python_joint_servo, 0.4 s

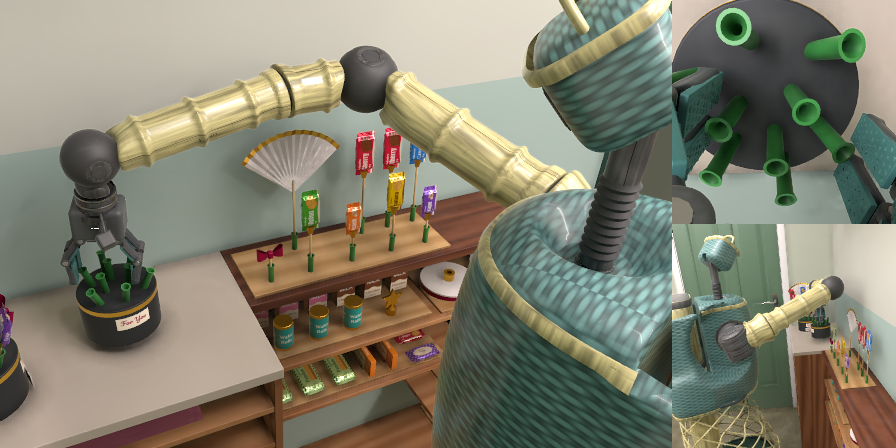R joints 109 -1 77 79 104 81 -65, 747 271 134, 12 -1 -99, 62 78 7, 87. Torso joints 511. Camera -127 655 815, 56 -62 -54, -73 -68 4
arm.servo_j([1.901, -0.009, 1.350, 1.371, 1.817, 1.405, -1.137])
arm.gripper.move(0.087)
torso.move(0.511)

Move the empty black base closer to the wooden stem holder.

arm.servo_j([1.947, 0.068, 1.363, 1.569, 1.828, 1.399, -1.023])
arm.gripper.move(0.078)
